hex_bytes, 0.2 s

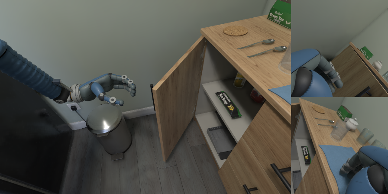R 322 308 88, 0 100 0, 60 0 80, 154, tips 26 -17 196, 37 167 199, 7 168 200, -22 168 194. L -159 465 471, 85 17 -51, -51 0 -86, 70, tips 27 -27 198, 37 -123 199, 7 -122 200, -22 -124 194. Camera 1144, -10 72 68, 99 14 0

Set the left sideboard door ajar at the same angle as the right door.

8018008008008008000008008008008008008008008008008008008007EE8377B48008008008B7800800800800800800800800800800800800
